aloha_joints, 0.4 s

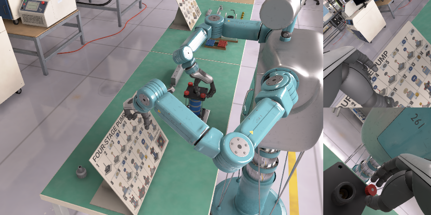R joints 95 9 -98 87 126 -92 -108, 340 -17 994, -1 1 -100, -100 -6 1, 30, tips 15 25 124, 24 69 125, 7 69 125. L joints 64 70 -37 96 88 -77 2, 506 386 1108, -5 -13 -99, -94 34 0, 44, tips 15 -6 124, 15 -87 125, 6 -44 74. Torso joints 337. Base. Camera 191 1106 1783, 24 -75 -62, -95 -30 0
[1.121, 1.223, -0.647, 1.672, 1.542, -1.335, 0.041, 0.46, 0.015, -0.006, 0.124, 0.015, -0.087, 0.125, 0.006, -0.044, 0.074, 1.661, 0.163, -1.710, 1.521, 2.197, -1.611, -1.880, 0.31, 0.015, 0.025, 0.124, 0.024, 0.069, 0.125, 0.007, 0.069, 0.125, 0.337, 0.000, 0.000, 0.000]

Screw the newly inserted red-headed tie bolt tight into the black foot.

[1.116, 1.223, -0.648, 1.670, 1.543, -1.331, 0.039, 0.46, 0.015, -0.006, 0.124, 0.015, -0.087, 0.125, 0.006, -0.043, 0.074, 1.680, 0.035, -1.758, 1.463, 2.129, -1.761, -2.166, 0.31, 0.015, 0.024, 0.124, 0.023, 0.069, 0.125, 0.007, 0.070, 0.125, 0.338, 0.000, 0.000, 0.000]
